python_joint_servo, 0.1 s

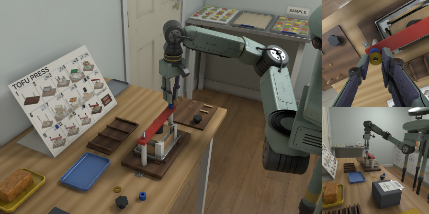R joints 74 109 -70 100 -67 105 -120, 658 -160 186, 0 0 -100, 47 88 0, 23. Torso joints 600. Base. Camera 235 795 802, 37 -76 -54, -89 -45 1
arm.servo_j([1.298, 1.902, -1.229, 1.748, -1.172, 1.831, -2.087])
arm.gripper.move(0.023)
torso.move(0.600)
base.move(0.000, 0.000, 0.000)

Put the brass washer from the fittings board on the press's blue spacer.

arm.servo_j([1.304, 1.891, -1.236, 1.761, -1.181, 1.820, -2.085])
arm.gripper.move(0.013)
